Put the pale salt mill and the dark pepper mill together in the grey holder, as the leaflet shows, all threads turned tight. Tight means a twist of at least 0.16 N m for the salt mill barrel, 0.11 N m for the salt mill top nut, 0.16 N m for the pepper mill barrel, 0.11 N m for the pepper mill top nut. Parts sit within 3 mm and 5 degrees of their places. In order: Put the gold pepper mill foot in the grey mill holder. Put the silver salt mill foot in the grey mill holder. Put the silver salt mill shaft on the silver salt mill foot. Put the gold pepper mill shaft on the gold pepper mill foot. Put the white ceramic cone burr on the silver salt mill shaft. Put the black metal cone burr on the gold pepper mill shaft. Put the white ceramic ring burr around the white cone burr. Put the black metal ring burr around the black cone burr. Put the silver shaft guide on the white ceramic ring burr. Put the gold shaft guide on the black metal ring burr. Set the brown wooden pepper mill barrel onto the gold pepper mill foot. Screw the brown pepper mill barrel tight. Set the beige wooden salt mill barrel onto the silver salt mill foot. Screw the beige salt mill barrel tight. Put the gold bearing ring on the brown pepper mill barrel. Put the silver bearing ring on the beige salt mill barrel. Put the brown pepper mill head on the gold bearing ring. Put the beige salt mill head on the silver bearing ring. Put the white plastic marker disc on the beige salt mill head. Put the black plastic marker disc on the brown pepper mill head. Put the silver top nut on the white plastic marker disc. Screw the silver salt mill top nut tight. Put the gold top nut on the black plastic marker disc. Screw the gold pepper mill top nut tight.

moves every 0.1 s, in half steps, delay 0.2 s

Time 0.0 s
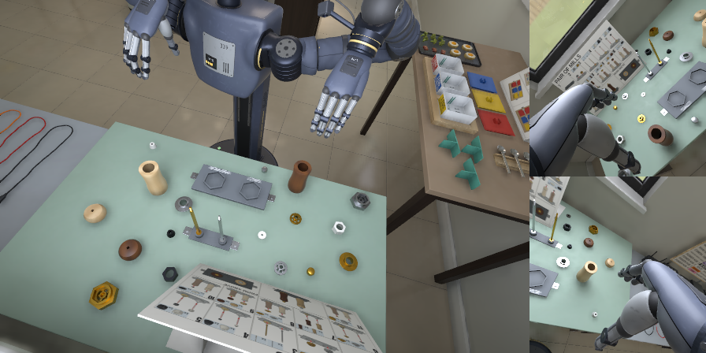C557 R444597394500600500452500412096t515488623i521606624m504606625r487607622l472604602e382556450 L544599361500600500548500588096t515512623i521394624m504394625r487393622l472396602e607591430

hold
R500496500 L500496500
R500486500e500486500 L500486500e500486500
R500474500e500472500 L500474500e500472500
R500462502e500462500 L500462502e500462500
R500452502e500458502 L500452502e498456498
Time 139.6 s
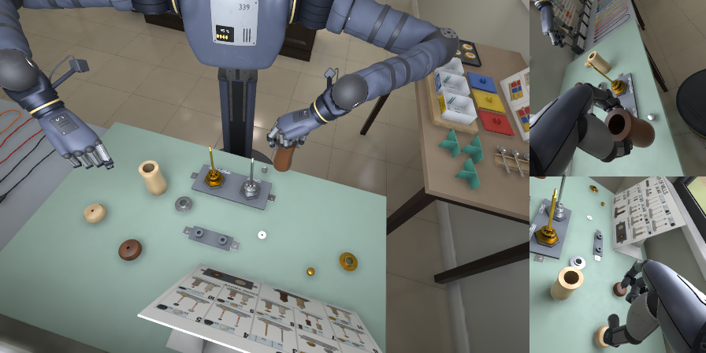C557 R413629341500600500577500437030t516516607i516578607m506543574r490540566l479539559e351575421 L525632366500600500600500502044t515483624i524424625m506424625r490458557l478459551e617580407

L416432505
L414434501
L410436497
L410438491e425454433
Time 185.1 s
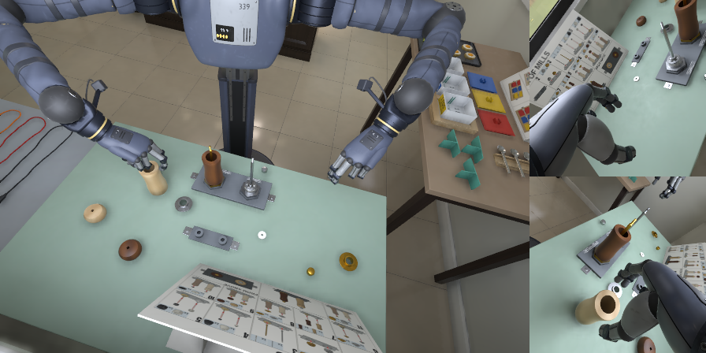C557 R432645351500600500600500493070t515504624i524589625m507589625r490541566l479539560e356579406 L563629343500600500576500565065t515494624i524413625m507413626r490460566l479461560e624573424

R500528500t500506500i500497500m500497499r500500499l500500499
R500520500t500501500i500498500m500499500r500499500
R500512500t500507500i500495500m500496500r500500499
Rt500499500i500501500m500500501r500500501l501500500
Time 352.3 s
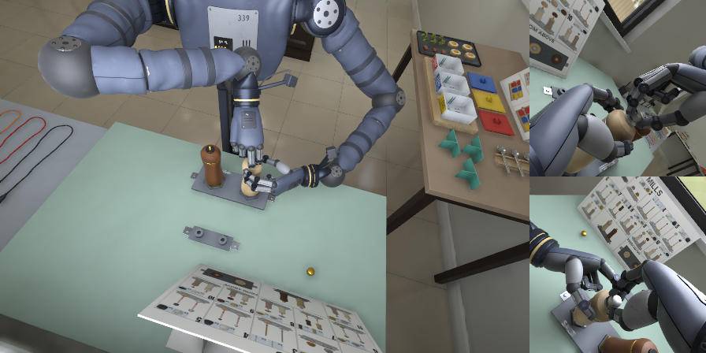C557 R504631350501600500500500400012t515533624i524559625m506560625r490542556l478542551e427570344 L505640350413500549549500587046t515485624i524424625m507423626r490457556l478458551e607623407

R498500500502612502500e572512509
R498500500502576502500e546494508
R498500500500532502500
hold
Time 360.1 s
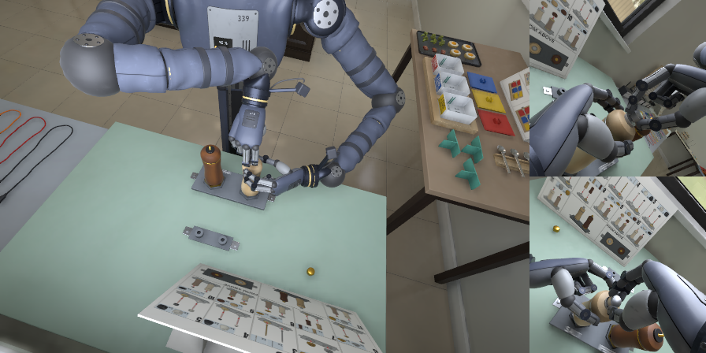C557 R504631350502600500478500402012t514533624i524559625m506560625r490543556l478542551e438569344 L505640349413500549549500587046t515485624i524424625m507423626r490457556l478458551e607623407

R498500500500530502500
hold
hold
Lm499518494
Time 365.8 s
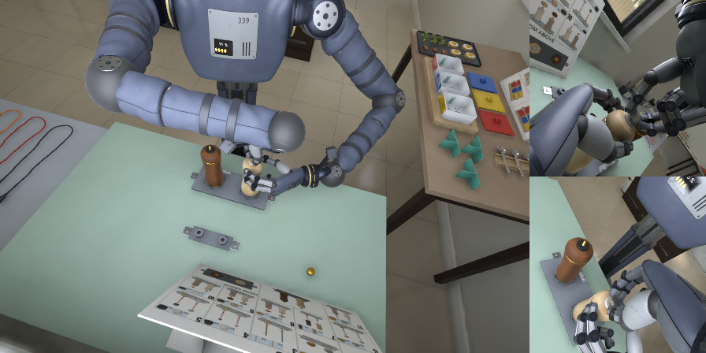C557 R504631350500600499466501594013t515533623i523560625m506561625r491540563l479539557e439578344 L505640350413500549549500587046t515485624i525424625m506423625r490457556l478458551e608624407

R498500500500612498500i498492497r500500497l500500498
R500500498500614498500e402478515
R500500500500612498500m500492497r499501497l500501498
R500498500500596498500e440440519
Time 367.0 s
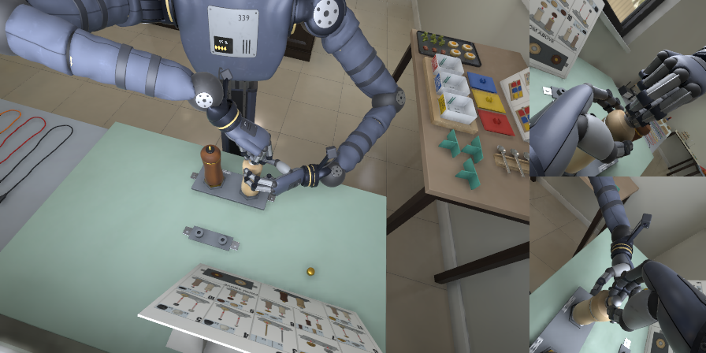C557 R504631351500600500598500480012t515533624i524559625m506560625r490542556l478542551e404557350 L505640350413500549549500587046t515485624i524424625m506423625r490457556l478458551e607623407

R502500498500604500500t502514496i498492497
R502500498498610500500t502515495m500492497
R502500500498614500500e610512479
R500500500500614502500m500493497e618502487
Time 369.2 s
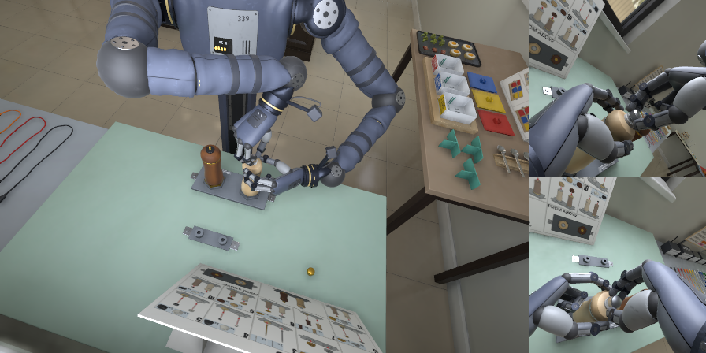C557 R504631350500600500425500434016t515530624i524560625m506561625r490543556l478542551e448569346 L505640350413500549549500587046t515485624i524424625m506423625r490457556l478458551e607623407

R500500500502430500500i500501500m500502500r500499502l500499501e460488494
R500500500500398500500i500502500r500498504l501498503
R498500500500390500500m500502500r500497505l501498505
R498500502500388500500r500497504
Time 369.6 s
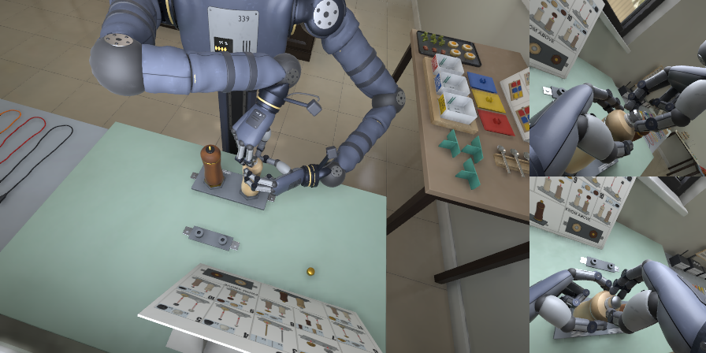C557 R504631350500600500443500418021t515528624i524563625m506564625r490543556l478542551e445568345 L505640350413500549549500587046t515485624i524424625m506423625r490457556l478458551e607623407

R500500502500388498500i500501500r500498503l500499503
R500500500500388498500r500500502l500500504
R498498500500388500500t500499500r500500502l500500503
R498498500500392498500r500500502e404490523
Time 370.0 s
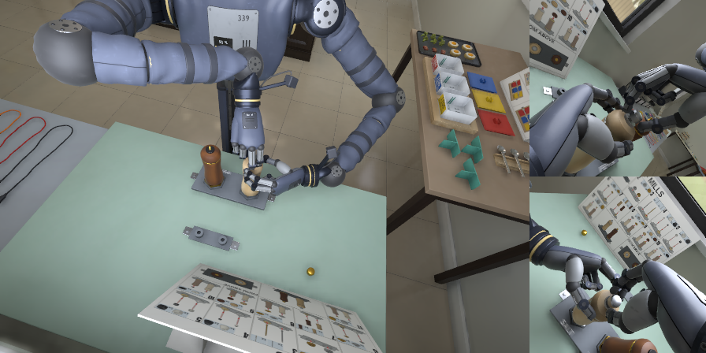C557 R504631350500600500522500402023t515528624i524565625m506566625r490539561l479539556e426564345 L505640350413500549549500587046t515485624i524424625m506423625r490457556l478458551e607623407

R498500500502404498500r500500502
R500500498502414498500r500500502
R502500498502424498500
R502498498502434498500r500501501l500500501
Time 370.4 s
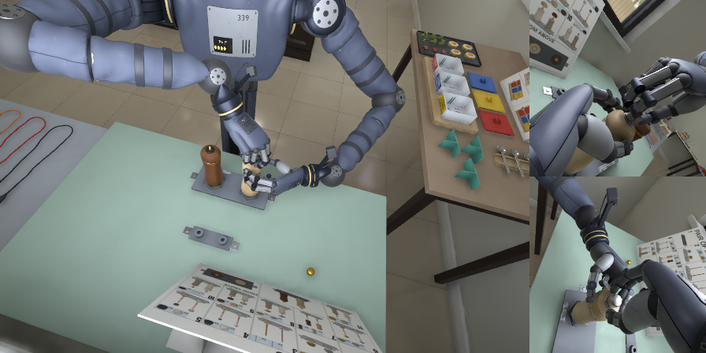C557 R504631351499600500584501446024t515527624i524566625m506566625r490539564l478539559e407562349 L505640350413500549549500587046t515485624i524424625m506423625r490457556l478458551e607623407

R500498498500438498500r500501501
R502498496500436498500e494550494
R502500498500428500500e498598488
R500502500500422500500e510614488
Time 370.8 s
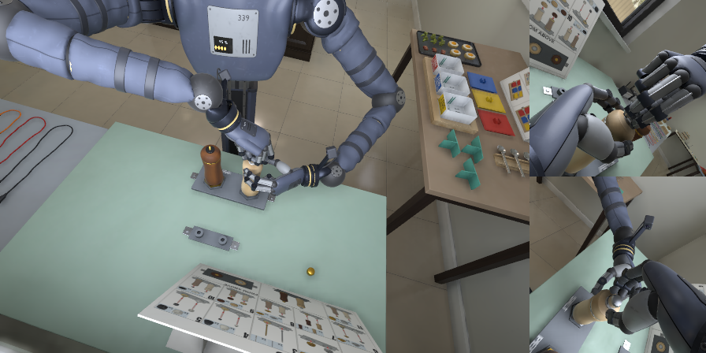C557 R504631350499600500600501494024t515527624i524566625m506566625r490540566l478539560e404559350 L505640350413500549549500587046t515485624i524424625m506423625r490457556l478458551e607623407

R498500500500414500500
R500500500500400500500
R502500500500390500500
R502502500500388500500
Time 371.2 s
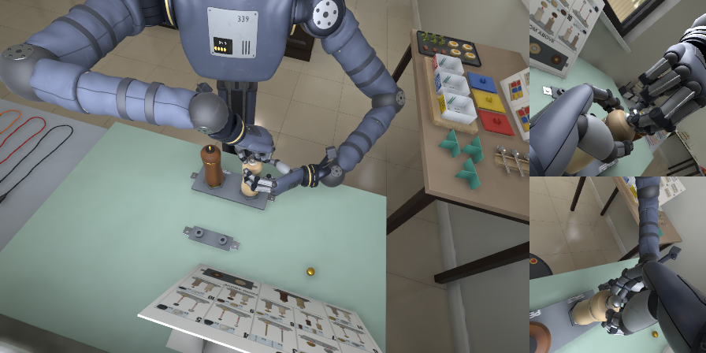C557 R504631350500600500587500548024t515527624i524566625m506566625r490540566l478539560e406579348 L505640350413500549549500587046t515485624i524424625m506423625r490457556l478458551e607624407

R502500498500388502500e606492487
R500500500498386502500e610476491
R500500500498386502500
R500500500498386502500e596480505
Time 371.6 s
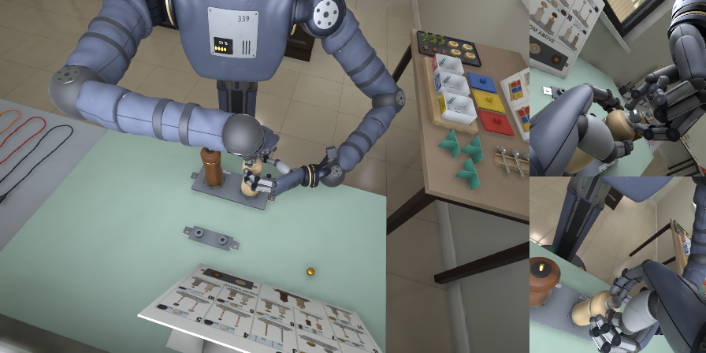C557 R504631350501600501525499597024t515527624i524566625m506566625r490540566l478539560e426583344 L505640350413500549549500587046t515485624i524424625m506423625r490457556l478458551e607623407

R500500498498388502500
R500500498496388502500e568470511 Le498500500
R500500498496408502500e548466508
R498500498496450502500
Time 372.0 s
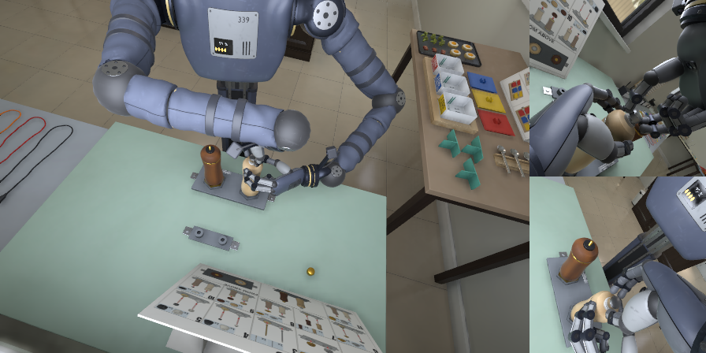C557 R504631351501600501445499584024t515527624i524566625m506566625r490540566l478539560e445579345 L505640350413500549549500587046t515485624i524424625m506423625r490457556l478458551e607624407

hold
hold
R500500498
hold
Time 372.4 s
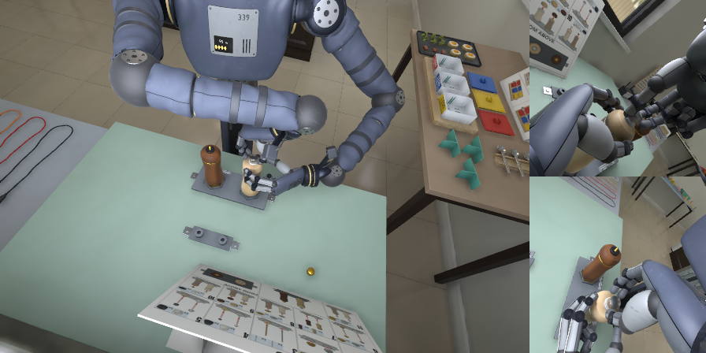C557 R504631350500600500416500554024t515527624i524566625m506566625r490540566l478539560e451575346 L505640350413500549549500587046t515485624i524424625m506423625r490457556l478458551e607623407

hold
R502500500
hold
hold
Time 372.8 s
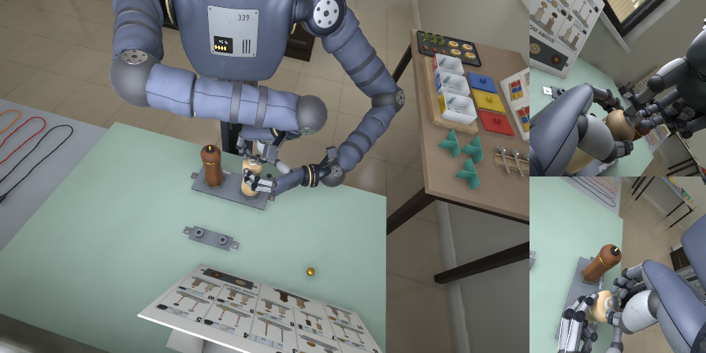C557 R504631350500600500416500554024t515527624i524566625m506566625r490540566l478539560e451575346 L505640350413500549549500587046t515485624i524424625m506423625r490457556l478458551e607623407

hold
Rt500504500i500497500m500495500
R498500500500502500500
Ri500496500
R500500500500502500500t500503500i500496500m500495500
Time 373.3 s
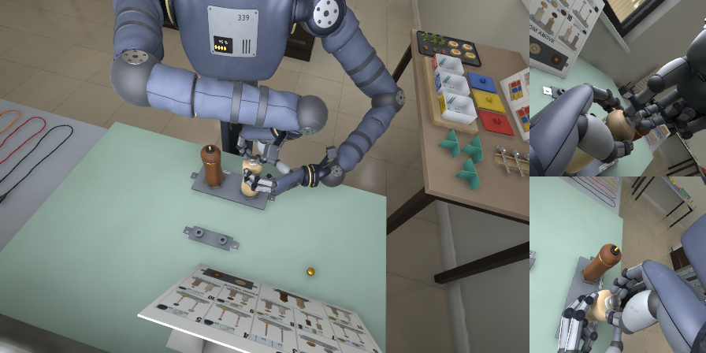C557 R504631350500600500416500554023t515528624i524565625m506565625r490540566l478539560e451575346 L505640350413500549549500587046t515485624i524424625m506423625r490457556l478458551e607623407

R500500500500502500500t500498500
R500500500500510500500i500496500m501500500
R500500500500548500500t501506498i499499499m500498498r500500499l501500499e478502494
R500500498500588498500t501514497i499496499m500494497r500500497l501500497
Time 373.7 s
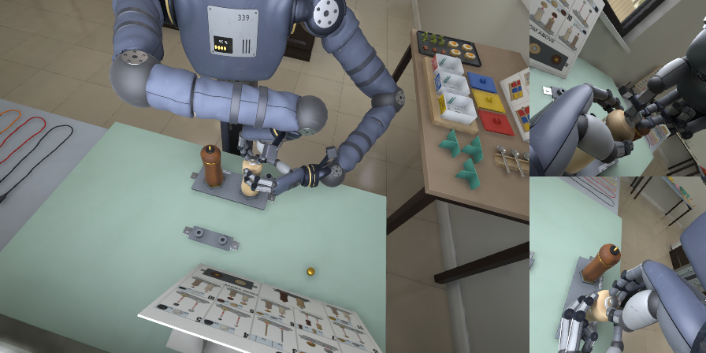C557 R504631350500600500417500555016t515530624i524561625m506561626r490540566l478539560e451575346 L505640350413500549549500587046t515485624i524424625m506423625r490457556l478458551e607623407

R500500498500608498500t502519494i498494497m499491496e434516489
R498500500502612500500t502514496m499492497r500500497
R498500500502612500500t502515495i499492497r500500497l500500497e412506493
R500500500500612500500
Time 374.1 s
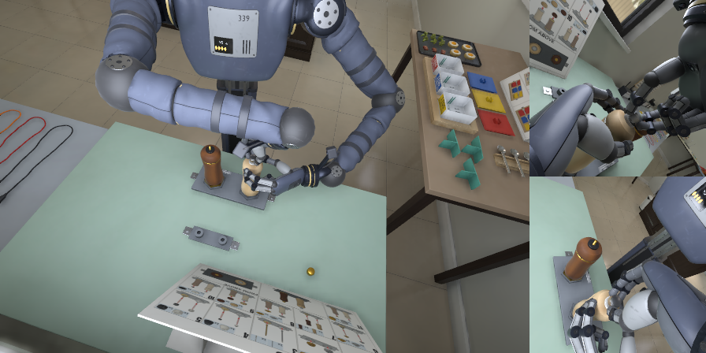C557 R504631350500600499457501590013t515533624i524560625m506560625r490540564l479539558e443577345 L505640350413500549549500587046t515485624i524424625m506423625r490457556l478458551e607623407

R500498500500612500500r500500497
R498500500500612498500r500500497l501501498e396490511
R498500500500612498500
R500498502500610498500r499501497l500501498
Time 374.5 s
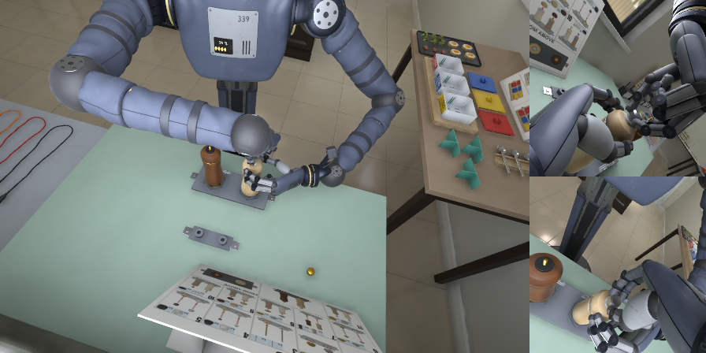C557 R504631350499600500537501593012t515533623i524560624m506559625r491540561l479539555e423579344 L505640350413500549549500587046t515485624i524424625m506423625r490457556l478458551e607624407

R500498502500596498500e440442519
R500500500500582498500
R500500500500574500500r500501499l500501498e490420514
R500500500500568500500
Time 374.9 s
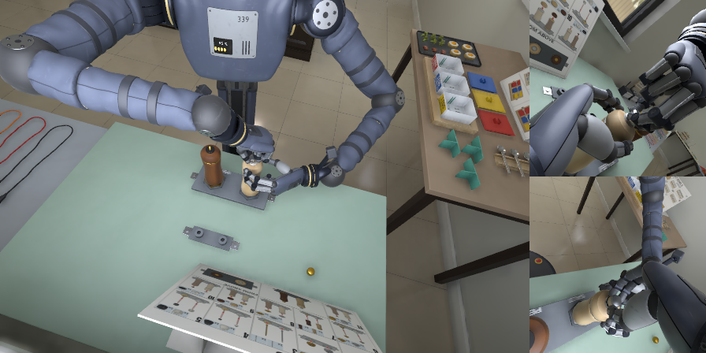C557 R504631350500600500592500539011t515533623i524560624m506559625r490541557l479541553e406571348 L505640350413500549549500587046t515485624i524424625m506423625r490457556l478458551e607624407

R500500502500562500500t501509497i498495498m500495498r500501499e506452508
R500500502500560500500r500502499e498506500
R500500500500566500500t501510497i498494498e494554492
R500500500500580500500t502513496i499493498m500494497e506580486
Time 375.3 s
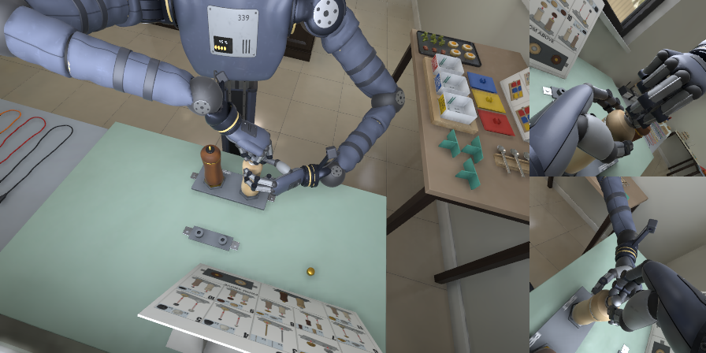C557 R504631350500600500600500490012t515533623i524560624m506559625r490542556l478542551e405556350 L505640350413500549549500587046t515485624i524424625m506423625r490457556l478458551e607623407

R500500498500594500500t502515496i499492498m500493497
R502500498500604500500
R502500498498612500500
R502500500498614502500t502515495e614510479
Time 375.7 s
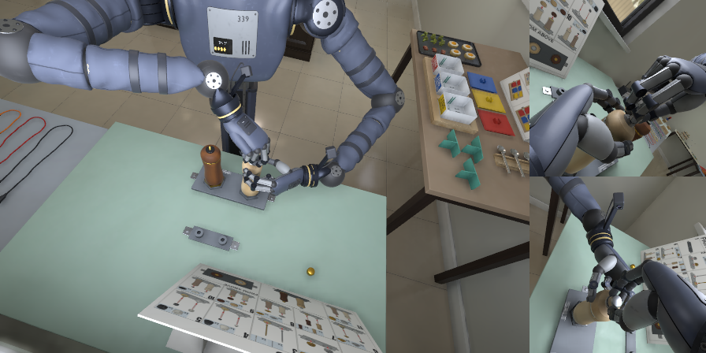C557 R504631350500600501579500438012t514533623i524560625m506559625r490543556l478542551e406568348 L505640350413500549549500587046t515485624i524424625m506423625r490457556l478458551e607624407

R500500498500614502500e618504487
R500500498500614502500e618488497
R500500500500614502500e610484505
R500500500500614504500e594502509
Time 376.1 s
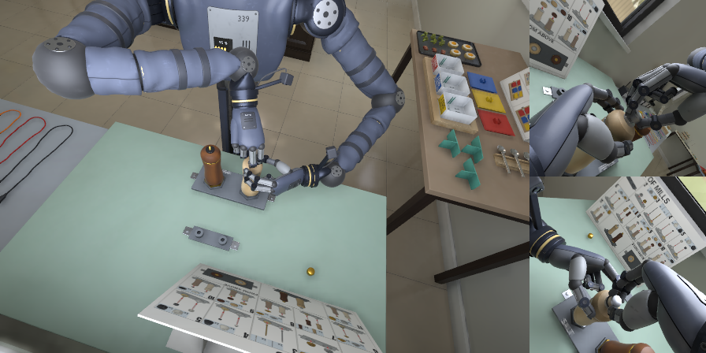C557 R504631350501600500509500400012t514533624i524559625m506559625r490543556l478542551e427571344 L505640350413500549549500587046t515485624i524424625m506423625r490457556l478458551e607624407

R498500500502610504500e574506511
R498500500502574502500
hold
Rt504515495i498493497
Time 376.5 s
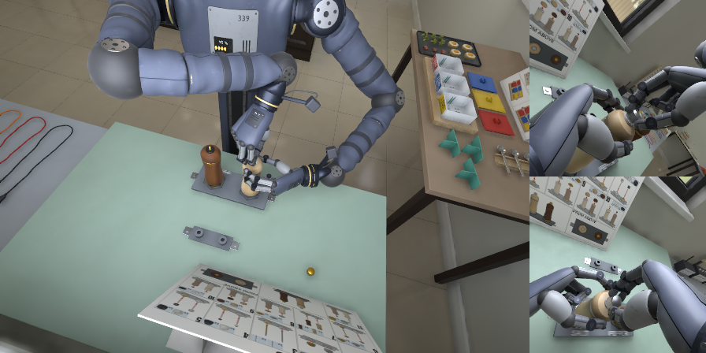C557 R504631350501600500434500425012t513533624i524559625m506559625r490543556l478542551e446570346 L505640350413500549549500587046t515485624i524424625m506423625r490457556l478458551e607624407

hold
hold
Rt503513496i499494498m500494498
Rt503510497i499495498m500496498
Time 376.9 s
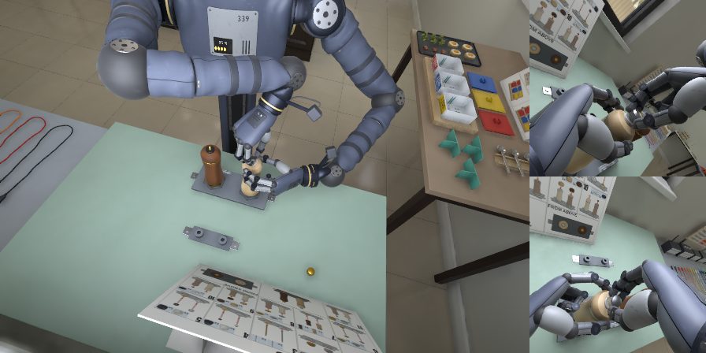C557 R504631350501600500425500434012t514533624i523559625m506559625r490543556l478542551e448570346 L505640350413500549549500587046t515485624i524424625m506423625r490457556l478458551e607624407

R498500500
hold
hold
Rt501508498i499496499m500497499
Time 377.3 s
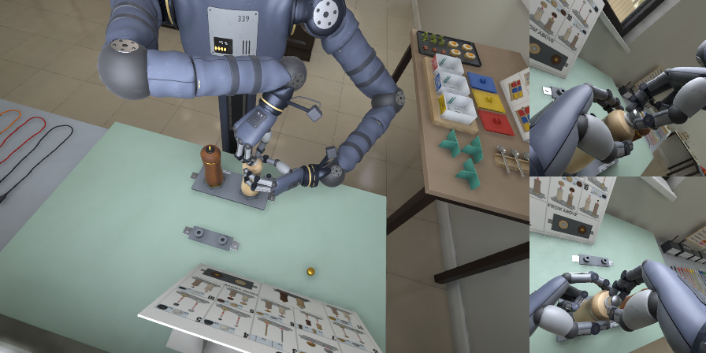C557 R504631350501600500425500434012t515532624i523560625m506559625r490543556l478542551e448571346 L505640350413500549549500587046t515485624i524424625m506423625r490457556l478458551e607624407

Rt500503499i500498499m500499499
R498500500500498500500t500499500i500501500m500501500
Rt500498500i500502500m500502500
R500500500500498500500t500497500i500504500m500503500
R500500500500490500500m500503500
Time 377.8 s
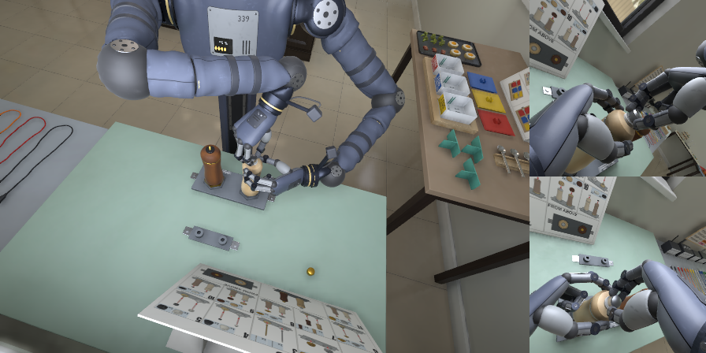C557 R504631350501600500425500434014t514531624i524560624m506560624r490543556l478542551e448570346 L505640350413500549549500587046t515485624i524424625m506423625r490457556l478458551e607624407

R500500500500452500500i500502500e478474498
R500500500500412500500m500503500r500499502l500499501e452486494 Lt503468492m500518493
R498500500500392500500t501499500i500502500r500498506l500498505e428478493
R498500500500388500500i500502501m500503501
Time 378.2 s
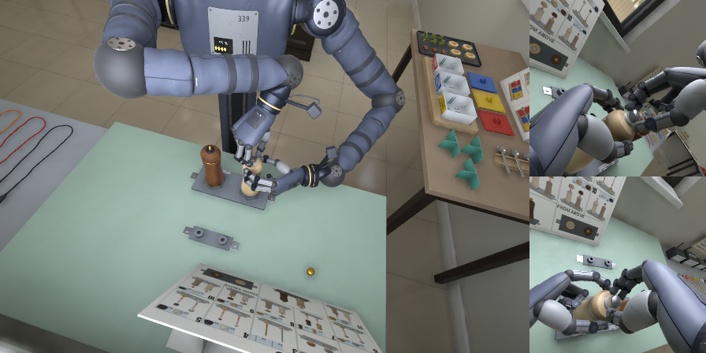C557 R504632350500600500436500423020t514528624i524564624m506563625r490543556l478542551e446568346 L505640350413500549549500587046t515485624i524424625m506423625r490457556l478458551e607624407

R498498500500388500500r500499503
R500500500500388498500r500500502
R500500500500386498500m501500500r500500502l501500502
R498498500500388498500
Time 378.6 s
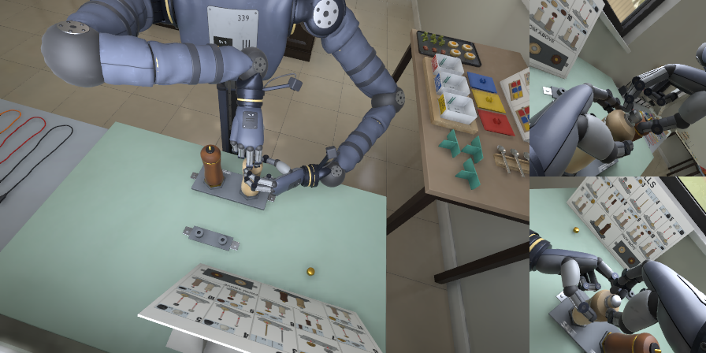C557 R504632350500600500501500400023t515528624i524566625m506566625r490541561l478540555e429564345 L505640350413500549549500587046t515485624i524424625m507423625r490457556l478458551e607623407

R498498500500400498500r500500502e418486523
R500500498500410498500r500500502l500500502
R502500498502418498500
R502498498502428498500r500500502l500500502
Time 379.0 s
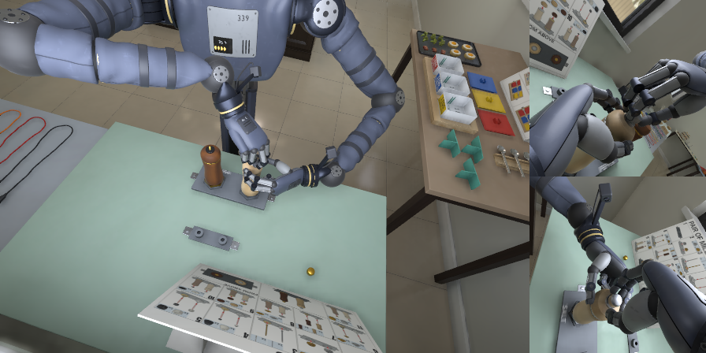C557 R503632351499600500579501439024t515528624i524566625m507566625r490541563l479540557e408562348 L505640350413500549549500587046t515485624i524424625m507423625r490457556l478458551e607624407

R500498496500436498500r500499501
R502498496500440498500r500499501e498526496
R502498498500434500500e494574490
R502500500502426500500e500606488
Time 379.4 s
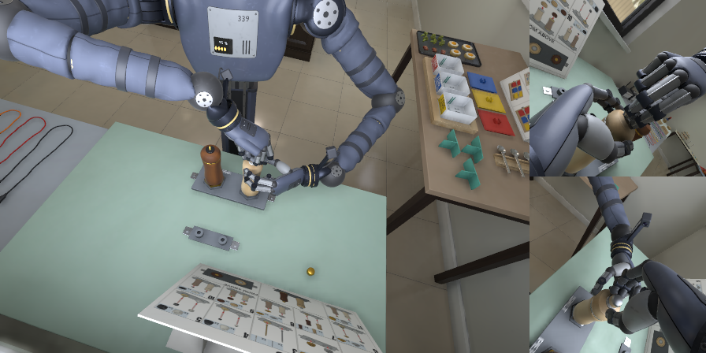C557 R504632350499600499599501489024t515528624i524566625m507566625r490541565l479539559e404559350 L505640350413500549549500587046t515485624i524424625m507423625r490457556l478458551e607624407

R498502500502422498500e522604488
R500500498500410500500
R500500498498396500500
R502500500500388500500
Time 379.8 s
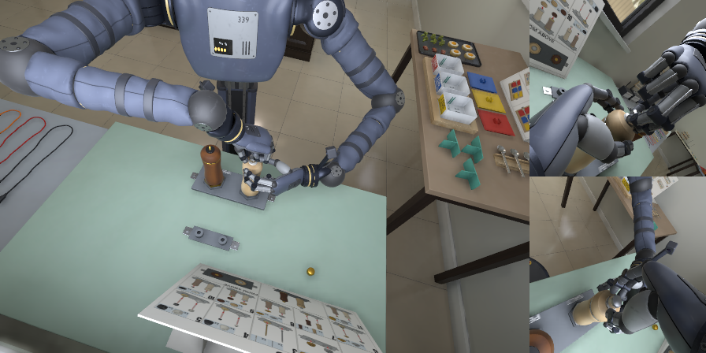C557 R504631350500600500592500540024t515528624i524566625m507566625r490540566l479539559e405577348 L505640350413500549549500587046t515485624i524424625m507423625r490457556l478458551e607624407

R502500500500388500500e600506485
R502500500498388502500e606480489
R500502500498386502500
R500502500498386502500e602478501
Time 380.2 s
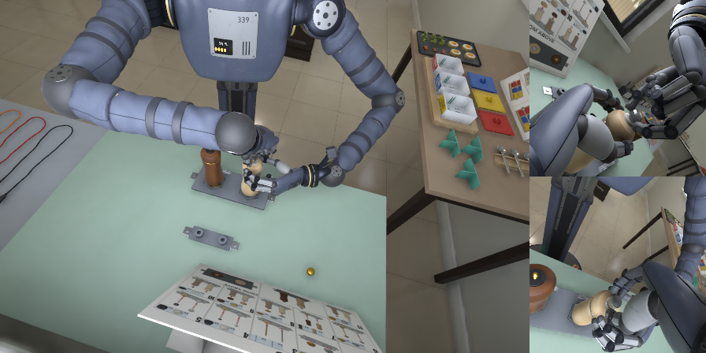C557 R504631350501600501537499593024t515528624i524566625m507566625r490540566l479539559e422583345 L505640350413500549549500587046t515485624i524424625m507423625r490457556l478458551e607624407

R500500500498388502500
R500500498496388502500
R500500498496390502500e564466509
R500500498496424502500
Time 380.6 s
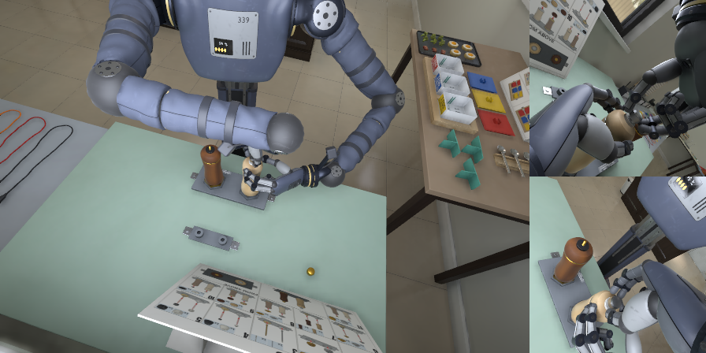C557 R504631351501600501456499590024t515528624i524566625m507566625r490540566l479539559e442580345 L505640350413500549549500587046t515485624i524424625m507423625r490457556l478458551e607624407

R500500498498468502500
R498502498
hold
R498500500498500500500
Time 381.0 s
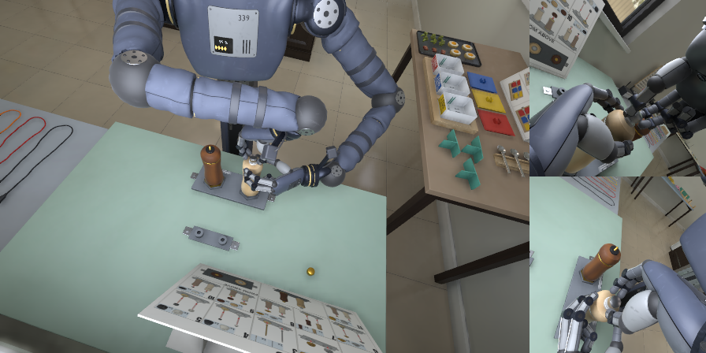C557 R504631351500600501416500554024t515528624i524566625m507566625r490540566l479539559e451575346 L505640350413500549549500587046t515485624i524424625m507423625r490457556l478458551e607624407

hold
R500500500t500503501i500495500m500495500
R502500498500502500500
Rt500504500i500494500m500495500
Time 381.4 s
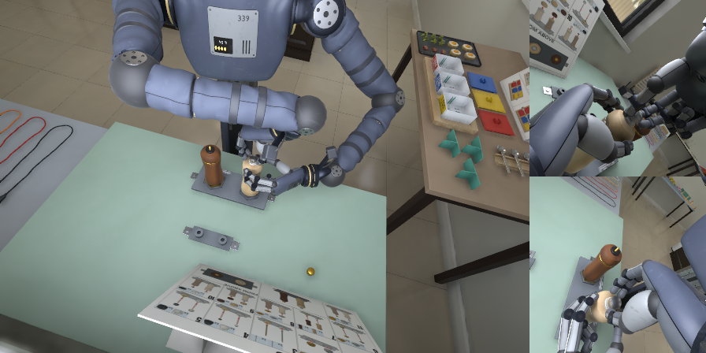C557 R504631350500600500416500554024t515528624i524566625m507566625r490540566l479539559e451575346 L505640350413500549549500587046t515485624i524424625m507423625r490457556l478458551e607624407

R500500500500502500500t500506500i500494500m500495500
R500500500500502500500i500494500m500499500
R500500500500502500500t500501500i500498500m500498500
R500500500500502500500t500507498i499497499m499496498r500500499
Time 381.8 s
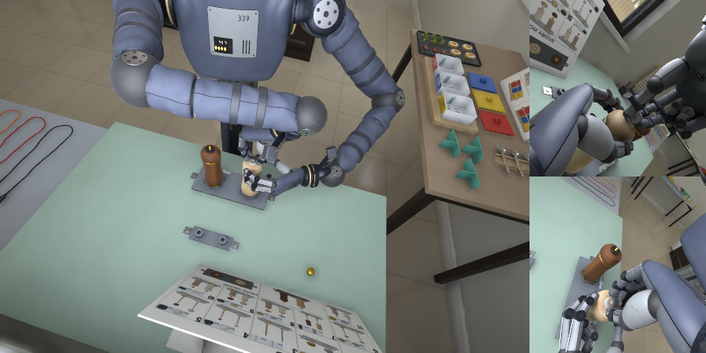C557 R504631350500600500416500555015t515530625i524560626m507561626r490540566l479539559e451575346 L505640350413500549549500587046t515485624i524424625m507423625r490457556l478458551e607624407

R500500500500504500500t501513495i498494497m499492496r500500497l500500497
R500500500500520500500t501515495l501500497e494500496
R500500500500558500500t501515495i499492497m500491497r500500497
R500500500500592500500m500492497r500500497l501501498e454508490
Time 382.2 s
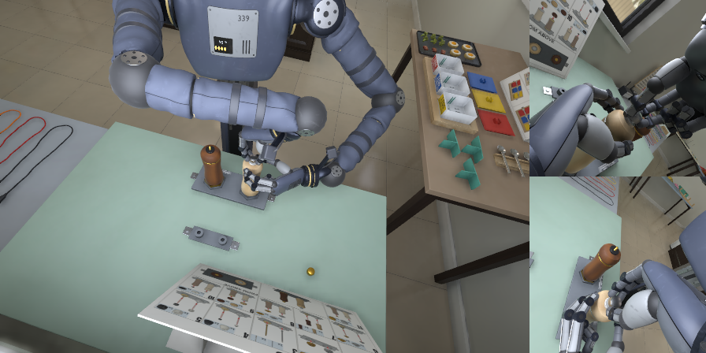C557 R504631350500600500417500556013t515531625i524558626m506561626r490540565l479540559e451575346 L505640350413500549549500587046t515485624i524424625m507423625r490457556l478458551e607624407

R498500500500606500500l500500498
R498498500500606500500t502516495m499490496r500500497l500500498
R500498500500606498500t503518494i498492497r500500497l500500498e410512495
R500498500500608498500t504520494i498491497m499489496l500501498e404500499
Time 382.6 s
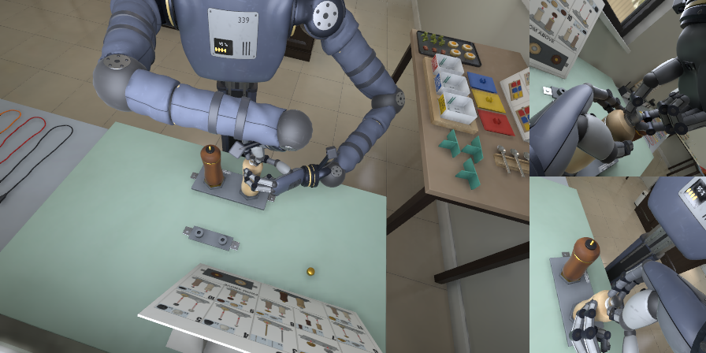C557 R504632350500600499461500592012t514532624i524558625m507561626r490540561l479540555e442577345 L505640350413500549549500587046t515485624i524424625m507423625r490457556l478458551e607624407

R500500500500608498500r500501497l500501498
R498500500500608498500l500501498e402492511
R500498500500608498500m500489495
R500500500500604498500i497490496r499501499l500501499
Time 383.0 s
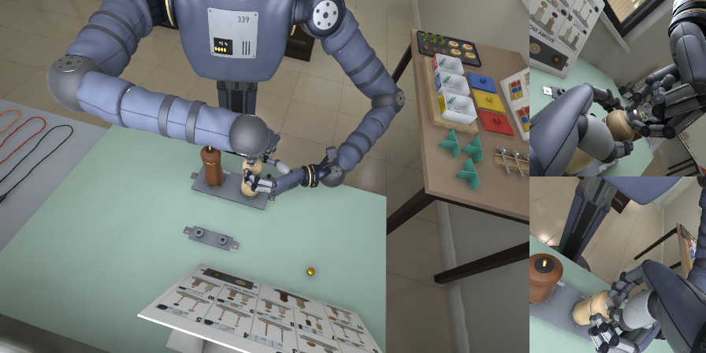C557 R504632350499600500538501592011t514533624i525558625m506560626r491540558l479541553e423578344 L505640350413500549549500587046t515485624i524424625m507423625r490457556l478458551e607624407

R500500502500592498500e442454517
R500500500500584500500e466426516
R500500500500574500500t505519493r500502499
R500500500500564500500e494424514
